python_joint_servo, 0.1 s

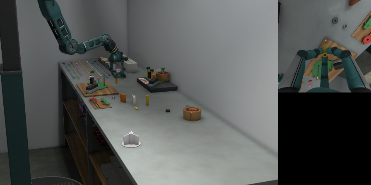R joints -26 18 81 -20 -64 -151, 513 172 919, 0 -2 -100, -100 1 0, 9, tips 0 -13 152, 11 6 152, -11 6 152. Torso joints 820. Base. Camera -117 -2298 1526, 29 92 -27, 95 -30 0
arm.servo_j([-0.457, 0.313, 1.421, -0.347, -1.119, -2.630])
arm.gripper.move(0.009)
arm.move_thumb(0.000, -0.013, 0.152)
arm.move_index(0.011, 0.006, 0.152)
arm.move_middle(-0.011, 0.006, 0.152)
torso.move(0.820)
base.move(0.000, 0.000, 0.000)

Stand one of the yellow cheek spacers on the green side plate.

arm.servo_j([-0.607, 0.315, 1.469, -0.379, -1.192, -2.577])
arm.gripper.move(0.000)
arm.move_thumb(0.000, -0.004, 0.147)
arm.move_index(-0.001, -0.001, 0.145)
arm.move_middle(0.001, -0.001, 0.144)
